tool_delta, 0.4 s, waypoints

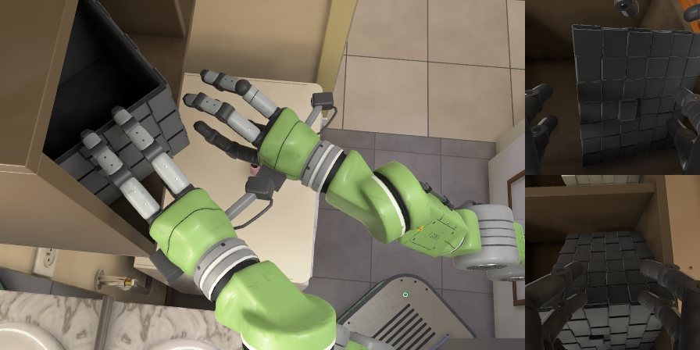R -73 586 279, -85 5 52, 4 100 -4, 55, tips 18 -36 147, 18 35 147, -18 35 147, -18 -36 147. L -142 526 179, -64 26 73, 17 97 -19, 120, tips 18 68 146, 18 -68 147, -18 -68 147, -18 68 147. Camera 2234, -1 95 30, 100 1 0

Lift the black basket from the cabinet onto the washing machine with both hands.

R505498530501500500501i500500500m500500500r500500500 L495502534500500500501t500500500i500500499m500500499r500500499
